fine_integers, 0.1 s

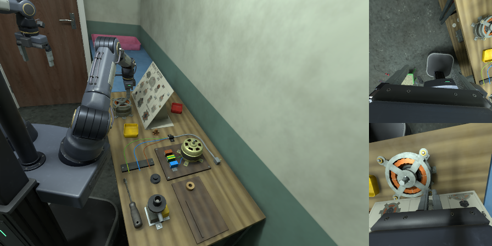R 616 -147 96, -1 0 -100, 90 43 -1, 9. L 381 203 340, 0 0 -100, 0 -100 0, 110. Base. Camera -441 -504 780, 79 -4 -61, 9 -98 18
61639,-14736,9591,-16685,-26574,120,895,38075,20294,34017,-31415,2,30,11000,0,0,0

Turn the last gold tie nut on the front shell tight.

61695,-14699,9592,-16919,-26422,119,0,38094,20307,34009,-31410,1,44,11000,6,3,0
